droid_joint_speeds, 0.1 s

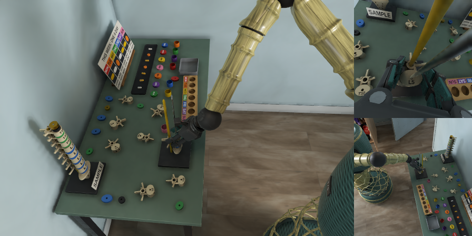R joints 127 23 34 120 -131 -44 115, 765 -98 131, 64 2 -76, 4 -100 0, 49. Torso joints 566. Base. Camera 445 492 1063, 29 -57 -77, -92 -38 -7

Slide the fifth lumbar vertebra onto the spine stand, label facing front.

[-0.02, 0.00, 0.00, -0.01, -0.01, 0.00, 0.01, 0.65, 0.000, 0.000, 0.000, 0.00]
